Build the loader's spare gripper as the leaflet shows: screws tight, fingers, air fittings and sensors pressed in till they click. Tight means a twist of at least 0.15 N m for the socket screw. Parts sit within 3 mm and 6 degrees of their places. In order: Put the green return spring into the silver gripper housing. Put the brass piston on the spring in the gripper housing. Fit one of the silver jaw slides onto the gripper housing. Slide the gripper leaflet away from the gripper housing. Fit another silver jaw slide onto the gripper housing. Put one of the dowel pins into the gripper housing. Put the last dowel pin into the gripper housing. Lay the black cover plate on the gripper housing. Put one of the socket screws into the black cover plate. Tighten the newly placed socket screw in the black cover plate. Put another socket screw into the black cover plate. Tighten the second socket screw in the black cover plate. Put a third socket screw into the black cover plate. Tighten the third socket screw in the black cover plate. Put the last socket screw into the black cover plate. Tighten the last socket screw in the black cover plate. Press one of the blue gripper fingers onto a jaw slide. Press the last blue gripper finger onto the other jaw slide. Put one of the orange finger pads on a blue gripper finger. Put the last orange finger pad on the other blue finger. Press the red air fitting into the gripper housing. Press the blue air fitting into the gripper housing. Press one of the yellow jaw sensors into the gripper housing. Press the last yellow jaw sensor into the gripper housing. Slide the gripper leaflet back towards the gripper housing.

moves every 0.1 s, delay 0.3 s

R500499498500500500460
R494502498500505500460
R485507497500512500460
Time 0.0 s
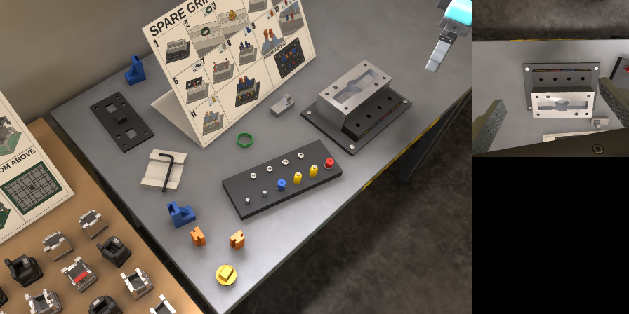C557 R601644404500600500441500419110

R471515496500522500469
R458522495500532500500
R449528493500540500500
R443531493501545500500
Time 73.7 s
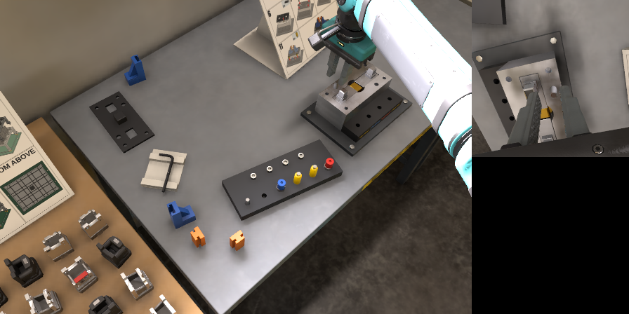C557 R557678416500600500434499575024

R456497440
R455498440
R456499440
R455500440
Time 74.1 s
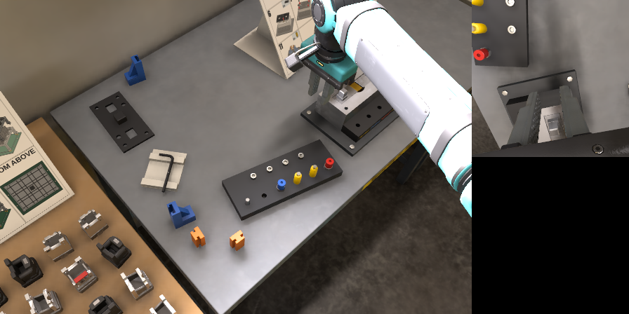C557 R545676401500600501434499575024

R456502440
R456504441
R456510442
R458516444
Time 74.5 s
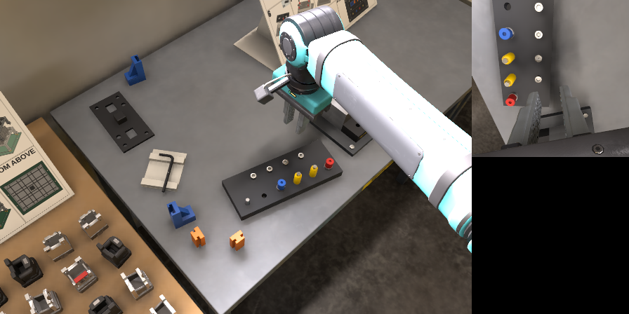C557 R528676379500600501434499575024

R463524451
R471529461
R482529475
R491525486
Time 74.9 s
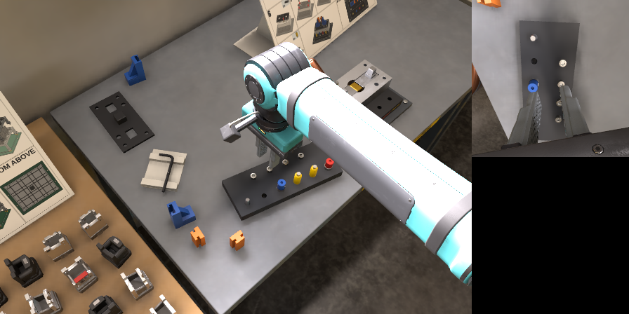C557 R514680360500600501434499575024

R497515494
hold
R500502499
hold
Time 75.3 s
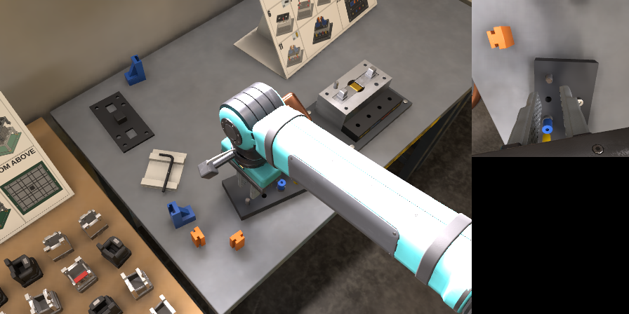C557 R508689352500600501434500575024

hold
hold
R501506499
R501513500
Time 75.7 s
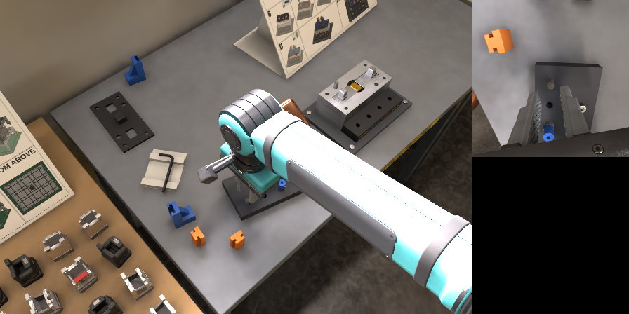C557 R508691352500600500434500575024

R501520500
R500522500
R500520499
R500516499
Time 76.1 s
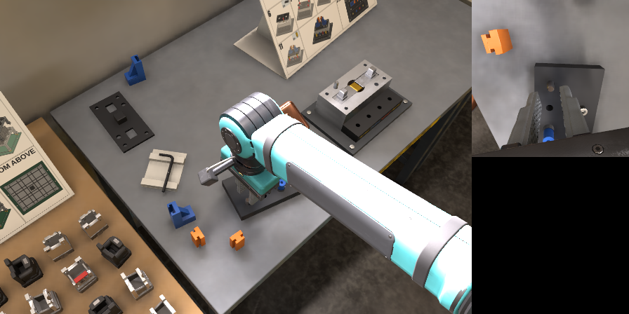C557 R508694352500600500434500575024

R501509499
hold
hold
hold
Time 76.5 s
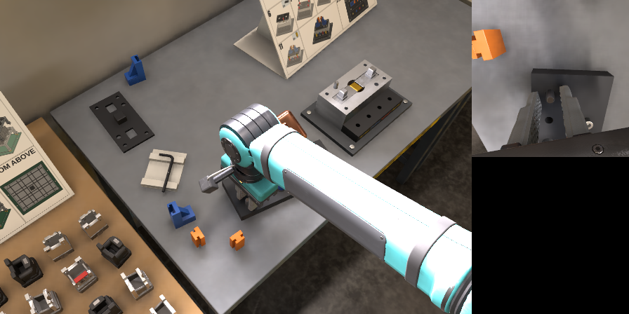C557 R508700352500600500434500575024

R500499499500500500476
hold
hold
hold
hold
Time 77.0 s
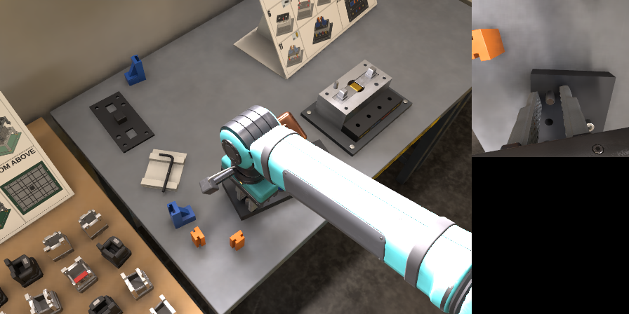C557 R508701352500600500434500575016

hold
R501497499
R501488499
R501477499
R501464499
R502458501
R509459508
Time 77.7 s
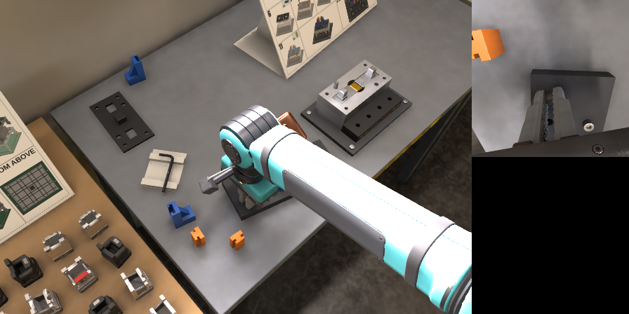C557 R508699352500600500434500575009

R518463516
R531470528
R542476537
R549483544
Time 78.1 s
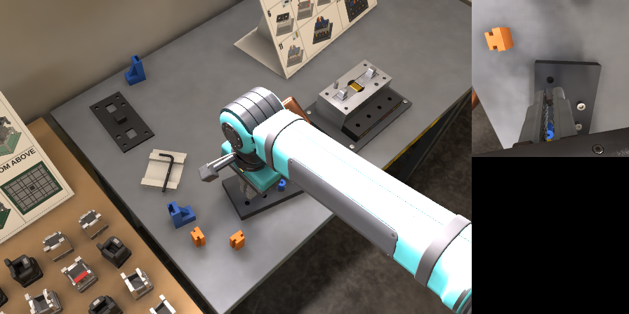C557 R509688353500600500434499575009

R553488547
R553492548
R554494548
R554496548
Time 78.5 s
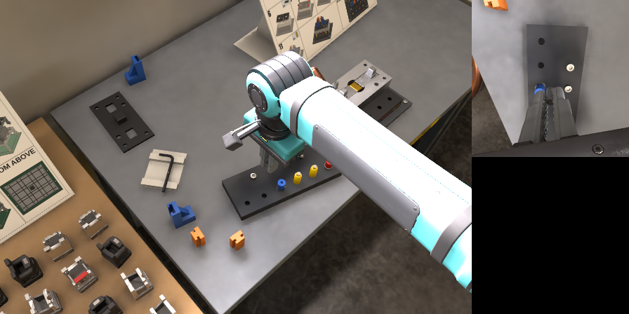C557 R520680364499600500434499575009

R554497547
R554498548
R553499548
R553500548
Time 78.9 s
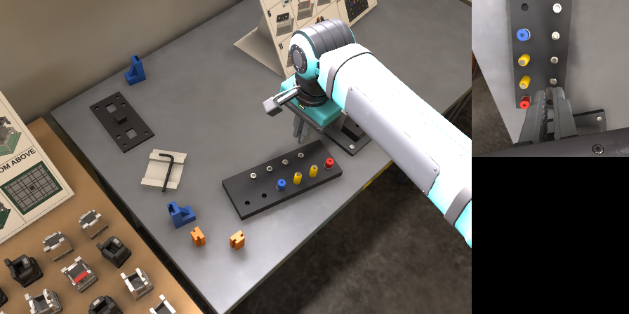C557 R540678382499600500434500575009

R553501548
R554500548
R553501547
R552502546
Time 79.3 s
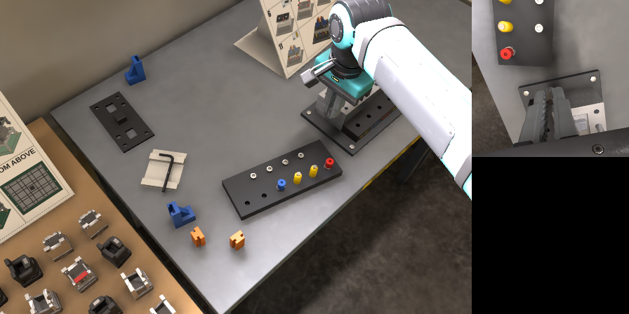C557 R555678396499600500434500575009

R549503544
R543505538
R534507530
R522508518
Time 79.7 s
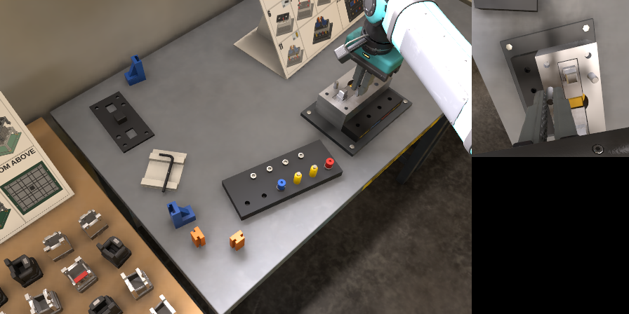C557 R572678411499600500434500575009

R511509509
R504506502
hold
hold
